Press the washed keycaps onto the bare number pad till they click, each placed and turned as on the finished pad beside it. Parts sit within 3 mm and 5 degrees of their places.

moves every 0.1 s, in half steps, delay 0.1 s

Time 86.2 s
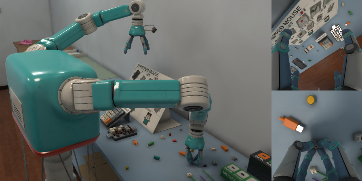C522 R559675477500600500548500412008t500489623i510500622m500510623r489500622e539576424 L500579582499600500556500417126t500573623i573500623m500427623r427500623e433547597

R471434515500520500500t500503499i495500498m500493497r506500498
R451432529500536500500t500503498i494500497m500493496r506500497
R432454540500542500500t500500501i502500502m500499501r499500502
R417480548500542500500t500502501i500500502m500497501r501500502
R412494551500542500500i499500502e501486549
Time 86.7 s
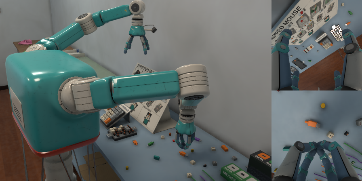C522 R547661484500600500522500403002t500492622i508500622m500507623r491500622e538567424 L500579582499600500556500417126t500573623i573500623m500427623r427500623e433547597

R411496552500542500500t500504501i497500501m500495500r504500501
R412496551500542500500t500505500i495500500r506500500
R434496539502532499500t500503499i496500499m500496498r503500499
R468498516502516499500t500507496i492500496m500490495r509500495
Rt500507496i491500496r509500495
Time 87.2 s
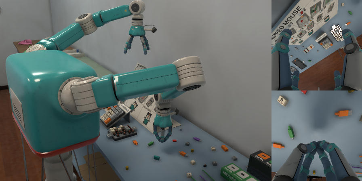C522 R526661496500600500489500401001t500493625i508500624m500507625r492500625e537565438 L500579582499600500556500417126t500573623i573500623m500427623r427500623e433547597

hold
Ri492500496
R506496493t500505497i493500496m500492495r508500496
R525496480500498500500t500499499i500500498m500499498r500500498
R548496463500496500500t500490499i509500499m500510498r491500499
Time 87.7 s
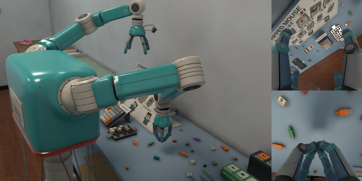C522 R527661495500600500488500401000t500493624i507500624m500507625r493500624e537565438 L500579582499600500556500417126t500573623i573500623m500427623r427500623e433547597

R569496449500494500500t500486499i513500499m500514499r487500499
R580496441500494500500i512500500r488500500
R583496437500494500500m500509500
R579494441498494501500
R566494452498494501500e495500470
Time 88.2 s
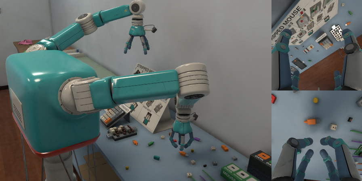C522 R548660481500600500494500400027t500479623i520500623m500520623r480500623e537566423 L500579582499600500556500417126t500573623i573500623m500427623r427500623e433547597

R544496469
R520496484
R502496495500498500500
hold
R498498501
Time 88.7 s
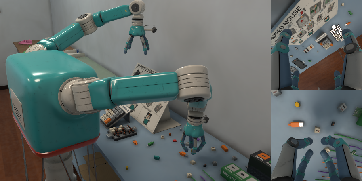C522 R556660475499600500496500400029t500479623i521500623m500521623r479500623e536566418 L500579582499600500556500417126t500573623i573500623m500427623r427500623e433547597

R501502502499494498500
R503512503499478498500
R507524506500460500500
R510534509500442500500
R511540507500438500500
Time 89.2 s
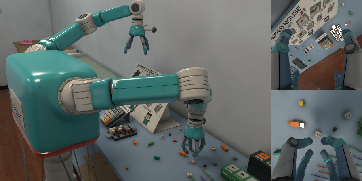C522 R558664476500600500519500402029t500479623i521500623m500521623r479500623e537568420 L500579582499600500556500417126t500573623i573500623m500427623r427500623e433547597

R508540505500450500500
R503536503500468500500
R501530502500486500500
R500522500
hold
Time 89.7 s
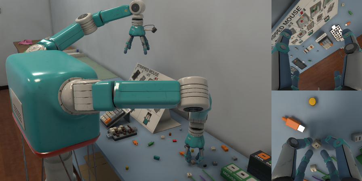C522 R559675478500600500550500413029t500479623i521500623m500521623r479500623e539576424 L500579582499600500556500417126t500573623i573500623m500427623r427500623e433547597

R499500498
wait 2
Rt500505500i495500500m500495500r506500500
hold
Rt500505500i494500500r506500500
Rt500505500i494500500m500495500r506500500
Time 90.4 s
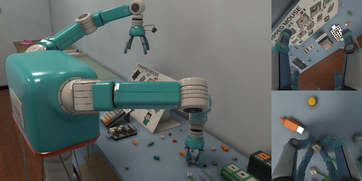C522 R559676478500600500549500413023t500482623i518500624m500519623r482500624e539577424 L500579582499600500556500417126t500573623i573500623m500427623r427500623e433547597

Rt500505500i494500500m500495500r506500500
Rt500505500i494500499m500495500r506500499
Rt500505500i498500499m500495500r503500499
Rt500501499i496500498m500497499r504500498
Rt500504497i491500496m500492496r510500495
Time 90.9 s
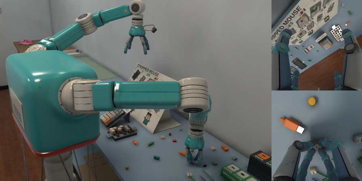C522 R559676478500600500549500413012t500488624i513500624m500514624r487500624e539577424 L500579582499600500556500417126t500573623i573500623m500427623r427500623e433547597

Rt500507496i487500494m500489494r513500494
Ri488500494r512500494
Rm500491495
Rt500506497
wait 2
R496474500
R492450503500506500500e496466489
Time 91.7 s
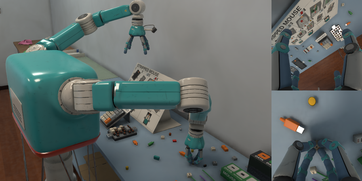C522 R559675477500600499549500413010t500489623i512500623m500512623r489500624e539577424 L500579582499600500556500417126t500573623i573500623m500427623r427500623e433547597

R474434516502522499500e495452498
R450432527500536500500e494456502
R429454539500540500500e497470514
R418480549500542500500e500478534
R412494551500544500500
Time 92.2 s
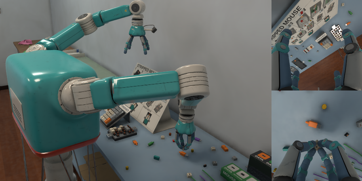C522 R547661485500600500524500403010t500489623i512500623m500512623r489500624e538567424 L500579582499600500557500418126t500573623i573500623m500427623r427500623e433547597

R412496551500544500500
R412496551502542499500
R412496551502542499500
R411496552500544500500
R411496552500544500500e488498577
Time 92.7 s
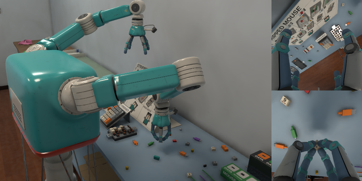C522 R523661499500600500484500401010t500489623i512500623m500512623r489500624e538566439 L500579582499600500556500417126t500573623i573500623m500427623r427500623e433547597

R411496552503544501500
R412498551503544501500
R412496551500542500500
R412496551500542500500
R412496551502544499500
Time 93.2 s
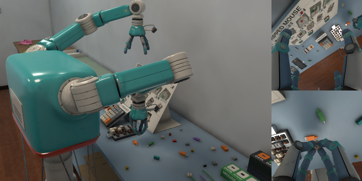C522 R499660514500600500447500415010t500489623i512500623m500512623r489500624e533567461 L500579582499600500556500417126t500573623i573500623m500427623r427500623e433547597

R412496550502544499500e457506580
R412496550500544500500
R414496551501542502500
R428498541503534501500
R446498528502526499500
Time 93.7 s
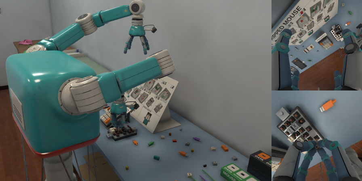C522 R475660528500600500418500443010t500489623i512500623m500512623r489500624e521570482 L500579582499600500556500417126t500573623i573500623m500427623r427500623e433547597

R473496514500514500500
hold
R499498498
R499498498
R499500498
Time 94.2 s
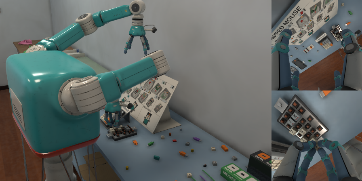C522 R470660530500600500413500451010t500489623i512500623m500512623r489500624e516571487 L500579582499600500556500417126t500573623i573500623m500427623r427500623e433547597

R501512497
R503526497
R503528497
R501524497
R500520500
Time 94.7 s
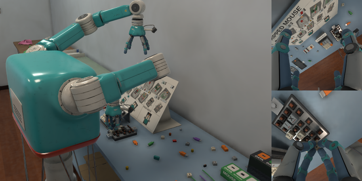C522 R471666530500600500413500451010t500489623i512500623m500512623r489500624e516574488 L500579582499600500556500417126t500573623i573500623m500427623r427500623e433547597

R499516498
R499508498
hold
hold
Rt500503499i495500498m500495498r506500498
Rt500499500i499500500m500499500r501500500
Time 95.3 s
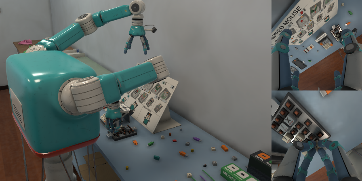C522 R471669530500600500413500451010t500489623i512500623m500512623r489500624e516577488 L500579582499600500556500417126t500573623i573500623m500427623r427500623e433547597

Rt500498500i501500500m500502500r498500500
Rt500497500i502500500m500503500r497500500
Rt500497499i503500499m500504499r496500499
Rt500494500i507500499m500507500r491500500
Rt500494500m500505500r492500500
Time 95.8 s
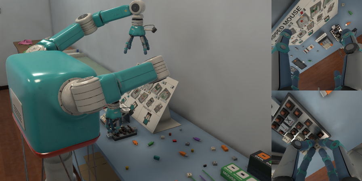C522 R471669530500600500413500451017t500485623i515500624m500516623r486500623e516577488 L500579582499600500556500417126t500573623i573500623m500427623r427500623e433547597

Ri504500500r495500500
hold
hold
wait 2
R499492498500496500500t500505500i495500500m500495500r505500500
R501486497500492500500
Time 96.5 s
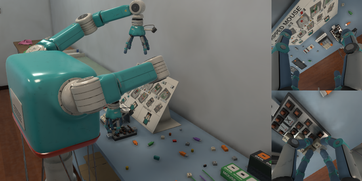C522 R471669530500600500413500450027t500480623i520500623m500520623r480500623e516577488 L500579582499600500556500417126t500573623i573500623m500427623r427500623e433547597

R499486498t500505500i495500500m500495500r505500500
R497492499499498498500t500505500i494500500m500495500r506500500
Rt500505500i494500500m500495500r505500500
Rt500505500i494500500m500495500r506500500
R499504498t500503498i494500497m500494497r506500497
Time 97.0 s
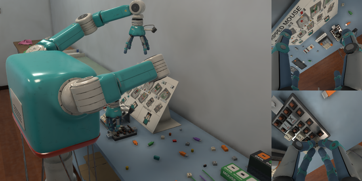C522 R471667530500600500415500447011t500488623i512500624m500513623r487500624e516575488 L500579582499600500556500417126t500573623i573500623m500427623r427500623e433547597

R499510498t500514492i479500487m500479487r522500487
R499510498t500505498i491500496m500492496r508500496
R499506498t500507497i489500495m500490495r510500495
R498502501500504500500t500501500i498500500m500499500r501500500
R498504501500508500500i498500499
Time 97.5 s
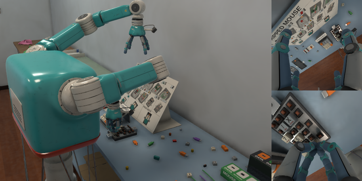C522 R471669530500600500415500448001t500492622i506500622m500507621r494500621e516577488 L500579582499600500556500417126t500573623i573500623m500427623r427500623e433547597

R498510501t500499501i500500501m500501501r499500501
R499518498502504499500t500501499i498500499m500498499r502500499
R499524498t500502499
R500528500t500508495i489500494m500490494r510500494
R500528500t500514492i480500488m500481488r519500488
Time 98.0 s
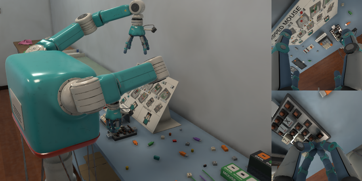C522 R471670530501600501413501451003t500491622i507500621m500508621r493500621e516577488 L500579582499600500556500417126t500573623i573500623m500427623r427500623e433547597

Rt500521485i471500477m500472478r528500478
R499526498498500501500t500524481i468500471m500468472r532500471
hold
R499522496t500522482i469500472m500469473r530500473
R499500496t500515489i478500483m500478483r521500483
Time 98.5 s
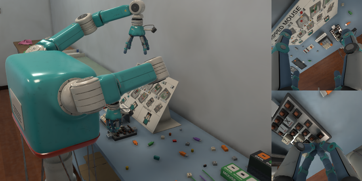C522 R471670530501600500413501451000t500494621i504500620m500506620r496500619e516578488 L500579582499600500556500417126t500573623i573500623m500427623r427500623e433547597

R504476492t500499498i499500497m500497497r501500497e504480494
R521454477500506500500t500487502i515500503m500513503r485500503e522458473 Le498496501
R544446458500512500500t500486502i516500503m500514503r484500503e539450449
R561466441500514500500
R571486433500512500500t500495501
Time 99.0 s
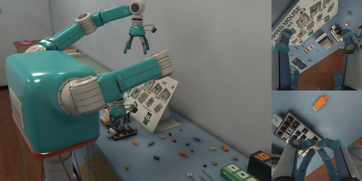C522 R478662523500600500410500456021t500482622i516500622m500517622r483500622e521571482 L500579582499600500557500418126t500573623i573500623m500427623r427500623e433547597

R574496430500512500500r497500501
R576496427500512500500
R576496427500514500500e538484407
R574496430500514500500e530484408
R574496430500512500500e522486409
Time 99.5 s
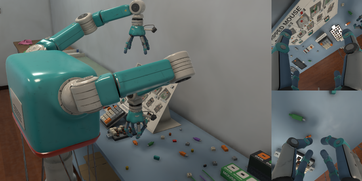C522 R499661504500600500405500468028t500479623i521500623m500521623r479500623e533566458 L500579582499600500556500417126t500573623i573500623m500427623r427500623e433547597

R574498430498512501500e516488409
R574496430498512501500e510490405
R574496430499512498500e503492409
R576496427499514498500e497492411
R576496429500514500500e492492415
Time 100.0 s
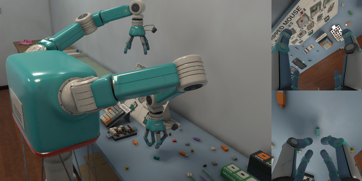C522 R521661485500600500402500480028t500479623i521500623m500521623r479500623e537563432 L500579582499600500557500417126t500573623i573500623m500427623r427500623e433547597

R574496430500512500500
R574496430500512500500
R574496430500512500500
R573496431499512498500
R560496442499512498500
